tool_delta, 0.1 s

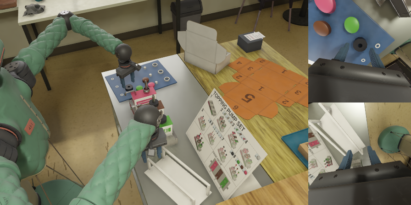R -62 881 659, 0 100 0, -95 0 -32, 46. L -210 1031 1296, 0 100 0, -68 0 -73, 61. Camera 1082, -4 68 74, 100 6 0

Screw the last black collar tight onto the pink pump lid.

R500500500 L501500500500500500500
